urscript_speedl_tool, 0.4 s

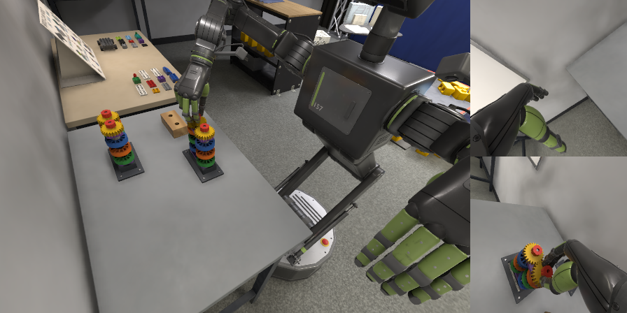R -83 384 538, -1 100 0, -39 -1 -92, 20, tips 15 28 125, 24 60 126, 6 65 126, -10 41 66, -21 39 59. L 221 256 121, 0 100 0, 85 0 53, 96, tips 15 12 123, 21 -106 124, 4 -106 125, -13 -107 122, -28 -104 102. Base. Camera 565, 5 71 70, 100 -7 0

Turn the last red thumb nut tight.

speedl(in_tool([-0.001, 0.004, 0.001, 0.02, -0.01, 1.56]), a=5) # right
rq_move(255) # right
set_thumb([0.004, 0.032, -0.010]) # right
set_index([-0.002, -0.006, -0.003]) # right
set_middle([0.000, -0.015, -0.007]) # right
set_ring([0.000, 0.000, -0.007]) # right
set_little([-0.001, 0.000, -0.008]) # right
speedl(in_tool([-0.001, 0.001, 0.000, 0.00, 0.00, 0.00]), a=5) # left
rq_move(0) # left
set_thumb([0.000, 0.000, 0.000]) # left
set_index([0.000, 0.000, 0.000]) # left
set_middle([0.000, 0.000, 0.000]) # left
set_ring([0.000, 0.000, 0.000]) # left
set_little([0.000, 0.000, 0.000]) # left
set_base([0.000, 0.000, 0.000])
